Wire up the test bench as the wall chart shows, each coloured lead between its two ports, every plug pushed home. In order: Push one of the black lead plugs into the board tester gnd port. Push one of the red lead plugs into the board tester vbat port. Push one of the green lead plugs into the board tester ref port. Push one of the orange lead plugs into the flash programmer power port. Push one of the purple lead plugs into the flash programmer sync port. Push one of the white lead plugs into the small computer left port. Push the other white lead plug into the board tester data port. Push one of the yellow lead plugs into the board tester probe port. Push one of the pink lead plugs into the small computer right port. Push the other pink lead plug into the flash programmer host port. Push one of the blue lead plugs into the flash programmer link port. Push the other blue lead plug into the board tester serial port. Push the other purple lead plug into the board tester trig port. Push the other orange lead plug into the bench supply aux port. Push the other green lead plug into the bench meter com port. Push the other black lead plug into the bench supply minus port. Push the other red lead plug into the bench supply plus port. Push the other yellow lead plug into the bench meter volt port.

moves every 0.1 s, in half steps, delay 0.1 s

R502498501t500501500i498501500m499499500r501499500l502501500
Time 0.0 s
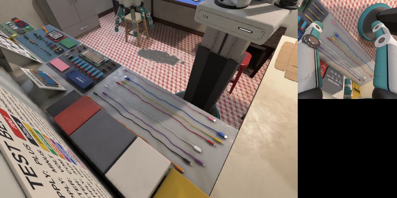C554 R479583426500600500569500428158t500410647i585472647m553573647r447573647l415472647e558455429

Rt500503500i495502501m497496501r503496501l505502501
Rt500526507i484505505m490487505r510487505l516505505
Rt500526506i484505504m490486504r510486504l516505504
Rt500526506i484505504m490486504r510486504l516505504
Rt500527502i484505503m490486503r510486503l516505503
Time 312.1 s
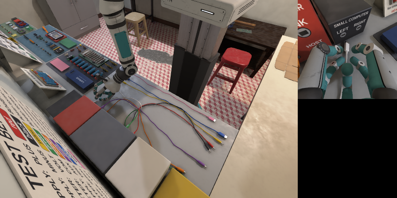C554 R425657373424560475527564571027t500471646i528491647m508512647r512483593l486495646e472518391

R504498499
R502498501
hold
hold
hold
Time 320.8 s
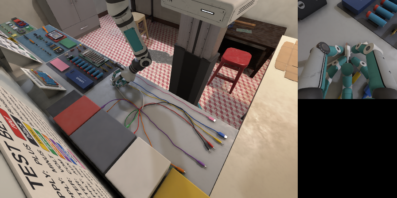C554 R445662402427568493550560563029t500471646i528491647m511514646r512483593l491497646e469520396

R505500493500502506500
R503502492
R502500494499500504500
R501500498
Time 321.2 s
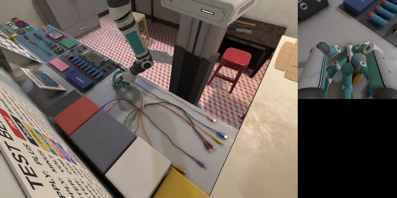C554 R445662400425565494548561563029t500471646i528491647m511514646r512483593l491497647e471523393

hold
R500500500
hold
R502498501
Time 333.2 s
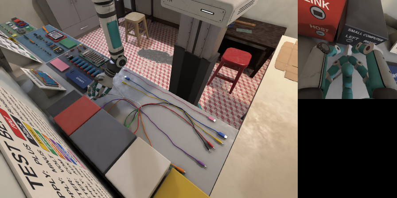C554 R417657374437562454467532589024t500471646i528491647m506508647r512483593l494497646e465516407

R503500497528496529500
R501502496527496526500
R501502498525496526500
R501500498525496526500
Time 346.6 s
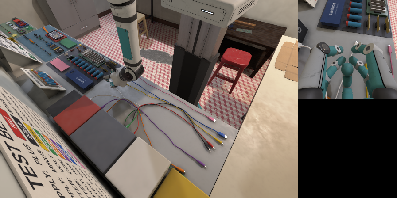C554 R442648394440568543580557521025t500471646i528491647m507510647r512483593l488496647e486504374

R508506513495530502500
R507506511495524502500
R506504508497518501500
R504502508499512502500
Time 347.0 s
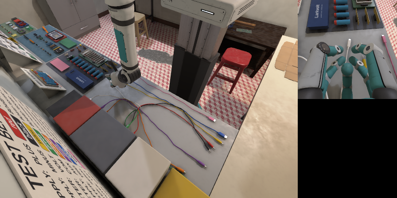C554 R444650397448568552581559503025t500471646i528491647m507510647r512483593l488496647e486506373

hold
hold
hold
R494508506503506503500
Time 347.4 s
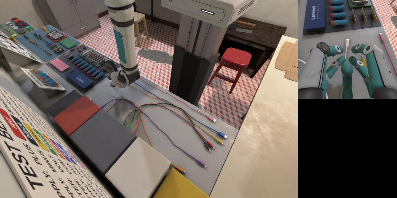C554 R445650397450568554580560499025t500471646i528491647m507510647r512483593l488496647e486507373

R483520513508512507500
R471534522512514508500
R467542527512516508500
R473544529508510507500
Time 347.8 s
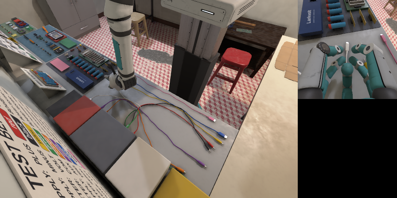C554 R440656400452562562577563497025t500471646i528491647m507510647r512483593l488496647e484515374

R480540527503504503500
R489530519
R494520513
R498512506
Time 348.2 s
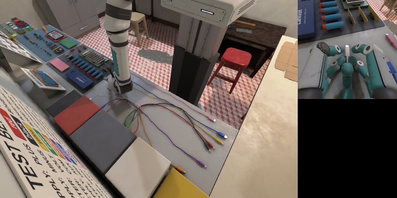C554 R436663405453559566576565496025t500471646i528491647m507510647r512483593l488496647e482526377

R499506504
R499504504m500503501l498502501
Rm499506502l497503502
Rm499508502l496505501
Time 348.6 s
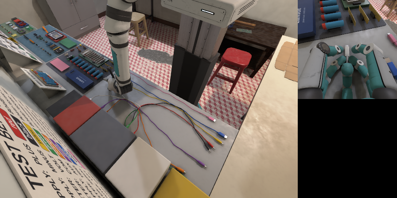C554 R436664405453559566576565496025t500471646i528491647m508507646r513483593l490495646e481528377

Rm500509503l495504502
Rm500509503l493504502
R501504503m497505502l496505502
Rm494501499l502506499
hold
Rl501506499
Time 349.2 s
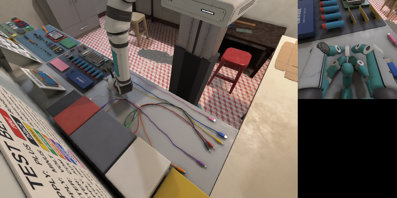C554 R436664405453559566575565496025t500471646i528491647m508508646r513483593l491496646e481528377

Rm496503501l498504501
Rm497503501
hold
hold
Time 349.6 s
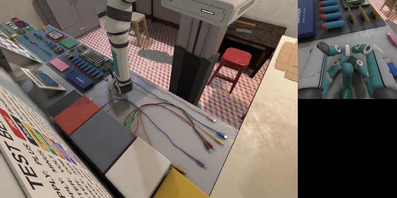C554 R436664405453559566576565496024t500471646i528491647m506506645r513482592l493497645e481528377

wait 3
R501500504
hold
R501496503
R501488503m497502500l499504500
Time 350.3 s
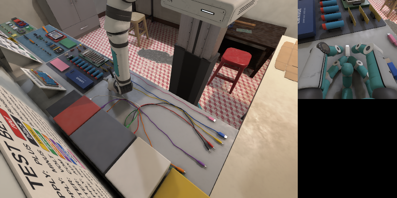C554 R436664405453559566576565496024t500471646i528491647m506507646r512483593l493498646e481528377

R499480502m496501500l500504500
R499476502
R501476503l502502499
hold
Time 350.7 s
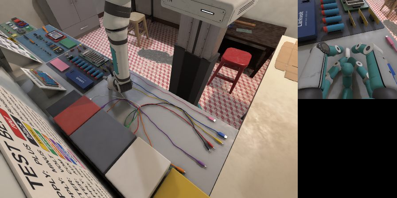C554 R436661405453559566576565496025t500471646i528491647m503510647r512483593l490501647e481524377

hold
R499498502
hold
hold
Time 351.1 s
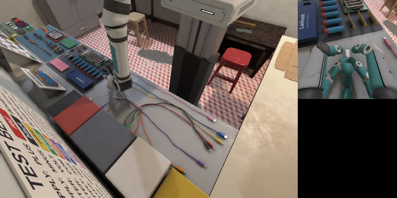C554 R436659406453559566576565496025t500471646i528491647m503510647r512483593l490501647e481522377

hold
hold
R503498497500504500500
R507498492500510500500
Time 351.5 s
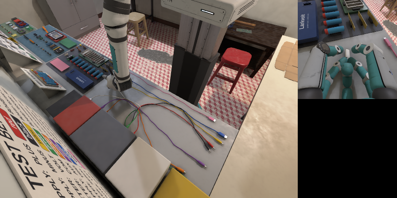C554 R436659405453559566576565495025t500471646i528491647m503510647r512483593l490501647e481522377

R512496483498516499500
R516496478498524499500
R518494472498532499500
R522496472498536499500
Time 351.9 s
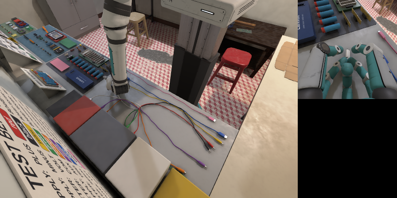C554 R439659401463560571574565484025t500471646i528491647m503510647r512483593l490501647e483523375

R524496472498536499500
R526498475498538499500
R522498478498538499500
R521498482498538499500
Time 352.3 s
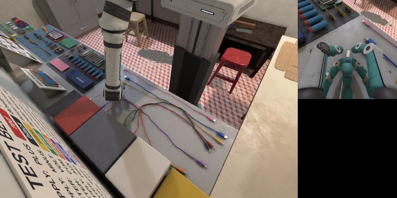C554 R445658395484561578567565463024t500471646i528491647m503510647r512483593l490501647e484526374

R524498487498538499500
R525498488498538499500
R529498491498536499500
R531500496498536499500
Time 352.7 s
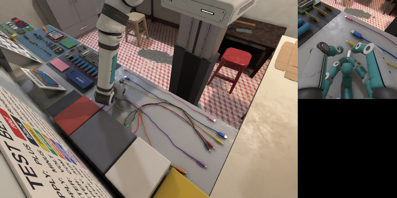C554 R450658392506562579554564446024t500471646i528491647m503510647r512483593l490501647e484530375

R529500502500532500500
R526498505500526500500
R520498505500518500500
R513498505501512498500
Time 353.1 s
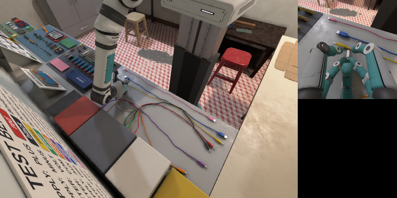C554 R457658392522562575541564435024t500471646i528491647m503510647r512483593l490501647e482531377

R508500503
hold
hold
hold
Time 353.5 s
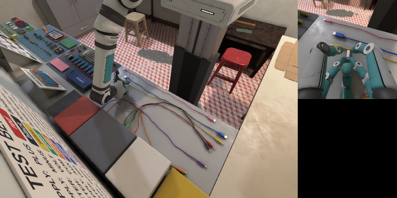C554 R458658392526561575539564434024t500471646i528491647m503510647r512483593l490501647e482532378

hold
R501494503
R501490503
R501486504
R503486510497500501500
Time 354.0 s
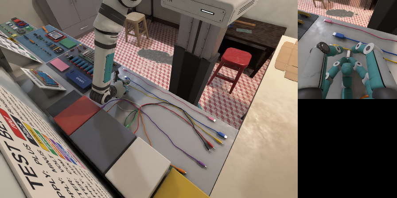C554 R458657392526561575540564434025t500471646i528491647m503510647r512483593l490501647e482531378

R507490517
R512496525
R512500525497500501500
R511504523
